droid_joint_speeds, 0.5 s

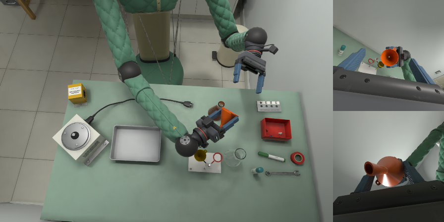R joints 52 -11 -26 61 -74 91 76, 824 291 324, -52 86 1, -70 -42 -58, 71. L joints 13 26 12 132 -137 62 27, 727 370 384, 94 -30 -12, -22 -86 47, 110. Torso joints 783. Camera 1094 29 1149, -35 2 -94, 8 100 -1

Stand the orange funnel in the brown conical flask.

[-0.06, -0.03, -0.09, 0.09, 0.20, -0.19, 0.12, 0.42, 0.02, -0.05, -0.05, -0.01, -0.08, 0.00, 0.03, 0.00, 0.000]
